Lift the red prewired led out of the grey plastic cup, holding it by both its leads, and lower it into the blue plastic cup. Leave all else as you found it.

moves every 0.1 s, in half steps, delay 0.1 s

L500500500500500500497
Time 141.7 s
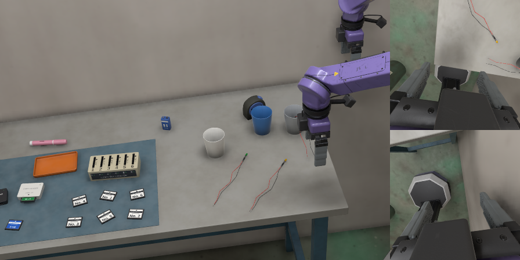C541 R593792655500600500493500600094e639684608 L547781543500600500493500600094e619696512

L500500510497508502500
L502500526494522505496
L502500543489534508500
L504500552487542510497
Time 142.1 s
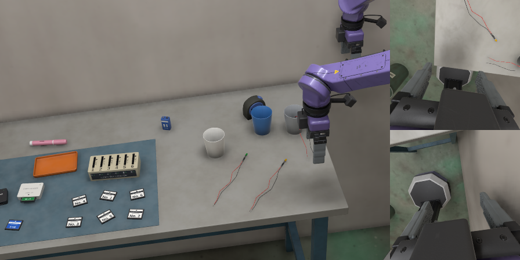C541 R592792654500600500493500600094e639684608 L547781545498600498499502600087e619696513

L504502555486544511500
L504502555487544512496
L501504554488544511500e505504526
L502504556490544513497e499504516
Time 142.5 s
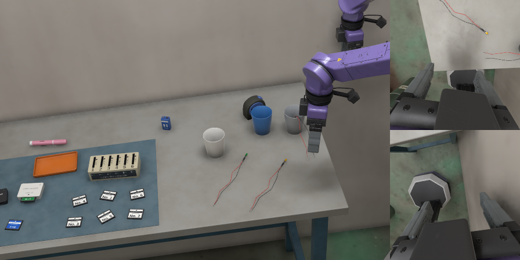C541 R593792655500600500493500600094e639684608 L548781554491599492523510597080e621696519

L501504554491544514500e497504510
L501504557491544514496e499504508
L501504557492544516500e500504510
L502506559492544516497e498504507
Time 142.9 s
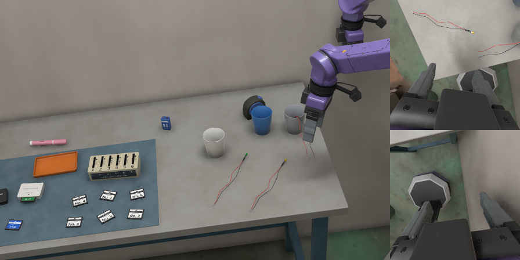C541 R593792655500600500493500600094e639684608 L548782563481598490545518587073e621697521

L502506559495544516500e498504507
L502506559495544516496
L502506559498544517500e500502507
L502508559498544517497e493506500
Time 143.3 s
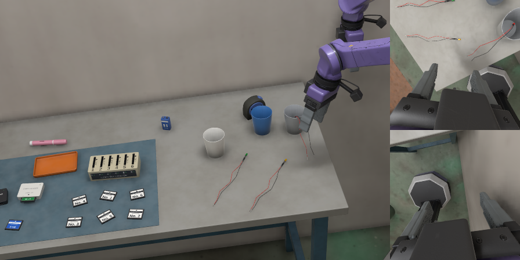C541 R593792655500600500493500600094e639684608 L548783573470595492564526573066e620698523

L502510559500544517500e489506496
L500510560500544517496e492506499
L501510562503544518500
L503512560503544518497
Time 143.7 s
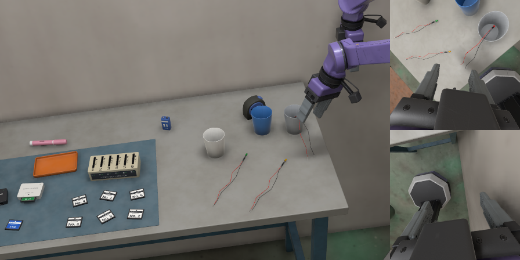C541 R593792655500600500493500600094e639684609 L549784582461592499575532557059e619699523

L504514562503544518500
L503516560505544516496
L503520558505544516500
L504526555508544517500e484516499
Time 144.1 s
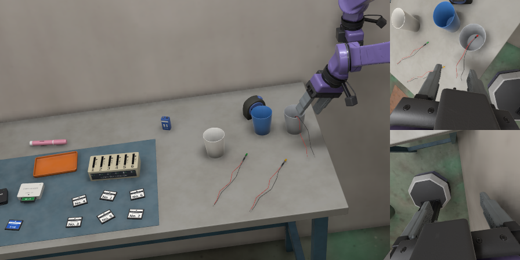C541 R593792655500600500493500600094e639684609 L549787592454588511584539538052e619700525

L504522542507536512500e482516493
L504514525e487510492
L500506510502510503500e494504495
Le499502498
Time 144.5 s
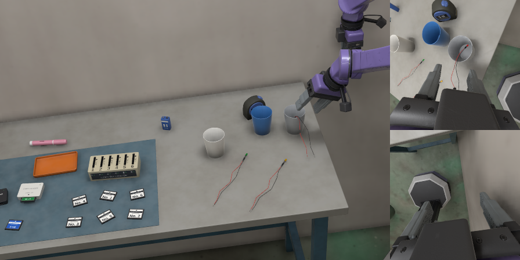C541 R593792655500600500493500600094e639684608 L550790599451584524587545521052e616702525

hold
L500500500
L499504498500502500491
L490528493500504500500
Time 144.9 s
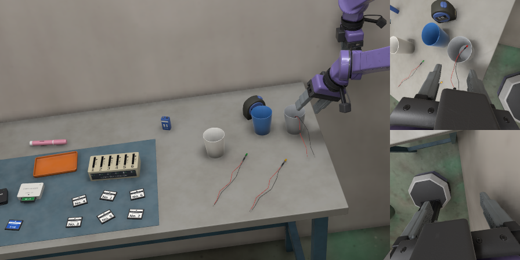C541 R593792655500600500493500600094e639684608 L550791599451583525587545520052e616702525

L480552487501506502489
L474566489501508502500e467536502
L472568496500506500496e458548497
L474558502500504500500e456552491
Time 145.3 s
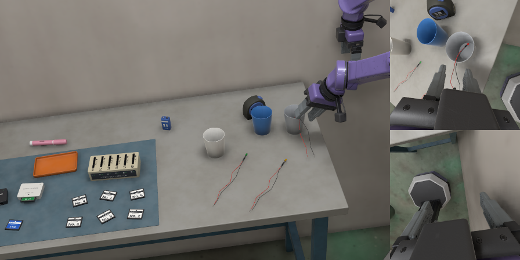C541 R593792655500600500493500600094e639684608 L547798598451583527587546517031e613705525

L478546504e461548492
L485528504e475532494
hold
hold
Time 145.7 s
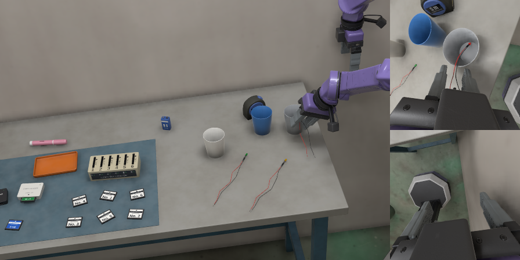C541 R592792655500600500493500600094e639684608 L543806599452583528588545516032e607713524

L500500500500500500468
hold
hold
hold
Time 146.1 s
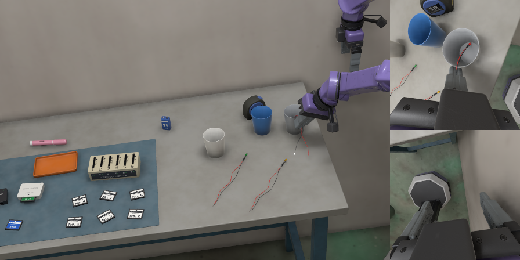C541 R593792655500600500493500600094e639684608 L543806599452583528588545516000e606714524

hold
hold
hold
L500496500
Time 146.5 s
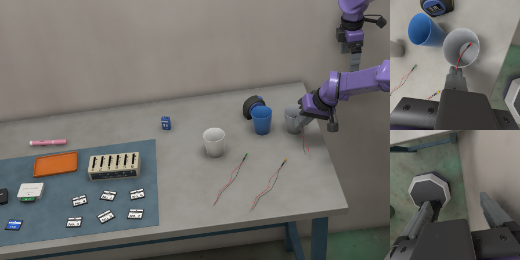C541 R593792655500600500493500600094e639684608 L543806599452583528588545516000e606714524

L500478500
L502456499
L502430496
L502410493
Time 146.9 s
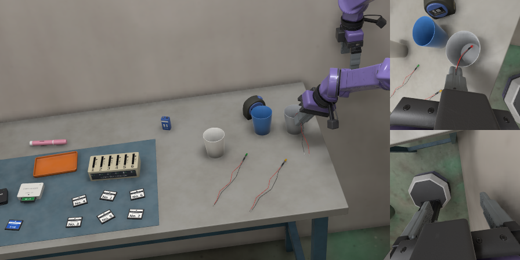C541 R592792655500600500493500600094e639684608 L543802599452583528588545516000e607713523

L502404493
L501408492e512474463
L501422492e510480467
L501436494e508484474
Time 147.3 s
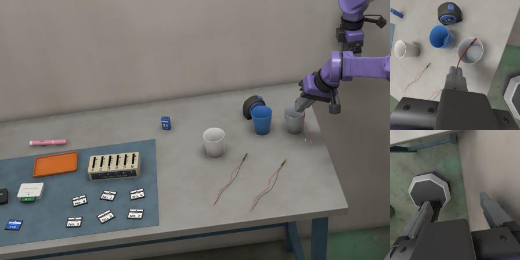C541 R593792655500600500493500600094e639684609 L543787598452583528588545516000e609707517

L502460496e506490485
L500480497e504494492
Le500498497
hold
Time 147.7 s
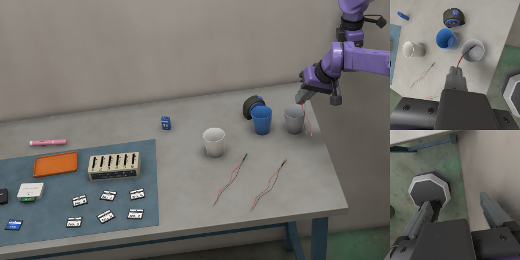C541 R593792655500600500493500600094e639684608 L543780597452583528588545516000e610705514

hold
hold
hold
hold
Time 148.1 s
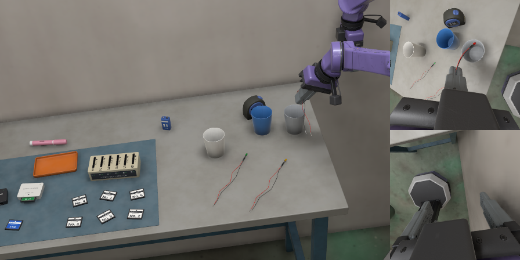C541 R593792655500600500493500600094e639684609 L543780597452583528588545516000e610705514

L482496499500502500500
L459492498500504500500
L432490499500506500500
L413492498500508500500
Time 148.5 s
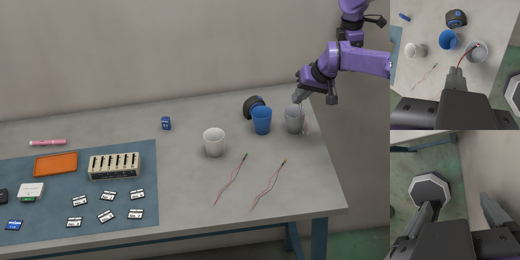C541 R593792655500600500493500600094e639684609 L540779597452583528588545515000e609707513

L406498495501510502500
L409502496501510502500
L422506496e467564512
L436508495500506503500
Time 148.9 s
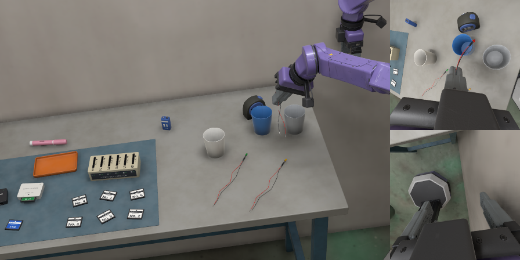C541 R592792655500600500493500600094e639684609 L525779596454583531589545510000e602716515

L450510497
L463510498498504501500
L477506500
hold
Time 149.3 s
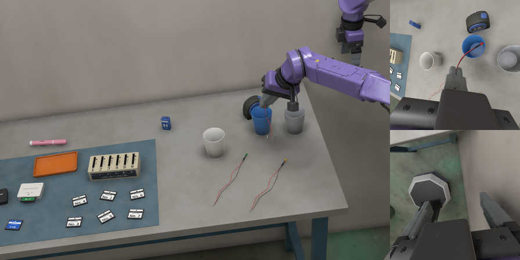C541 R592792655500600500493500600094e639684609 L517781596454583532589546507000e599725517

hold
L500500500501500502500
L500500500
hold
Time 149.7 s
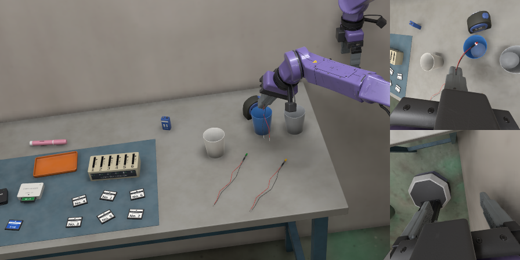C541 R593792655500600500493500600094e639684609 L516781596454583532589546507000e598726518

hold
hold
hold
hold
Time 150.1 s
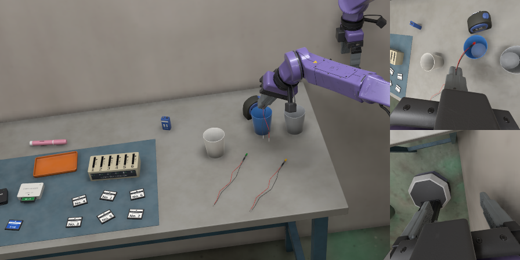C541 R593792655500600500493500600094e639684609 L516781596454583532588546507000e598726518

hold
L499520498
L497540500
L497564502
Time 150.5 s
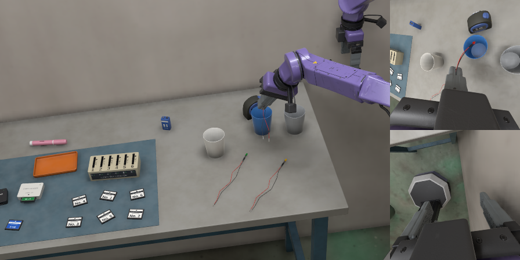C541 R593792655500600500493500600094e639684609 L516782596454583532588546507000e598726518

L495578504
L496582508502500499500
L498578511
L499566516
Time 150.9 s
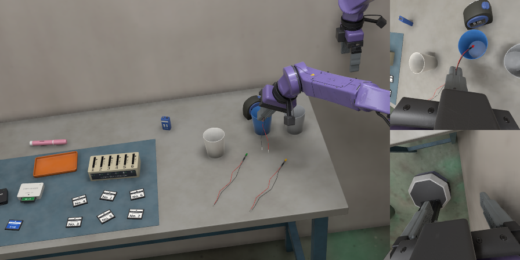C541 R593792655500600500493500600094e639684609 L515793597454583532589546507000e597731519

L502556516
L501544514
L502534513e497526512
L502524509
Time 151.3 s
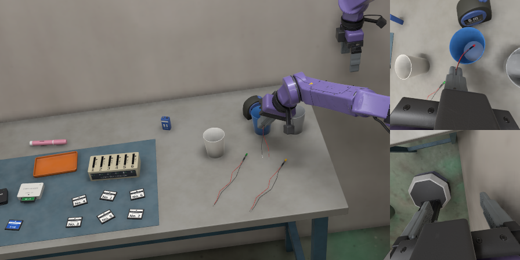C541 R593792655500600500493500600094e639684609 L515803600455583533589545508000e596736522

hold
L500504500
hold
hold
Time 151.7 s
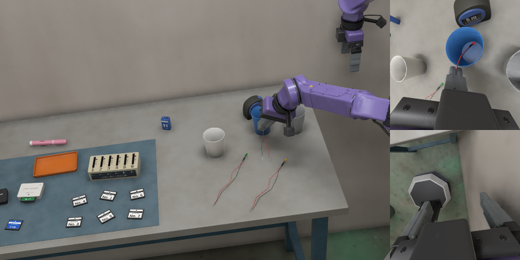C541 R592792655500600500493500600094e639684608 L515806600455583533589545508000e596739523

hold
hold
hold
hold
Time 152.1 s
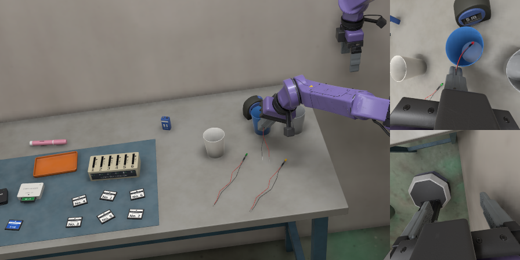C541 R593792655500600500493500600094e639684608 L515806600455583533589546508000e596739523

hold
hold
hold
L500500500499500498536
hold
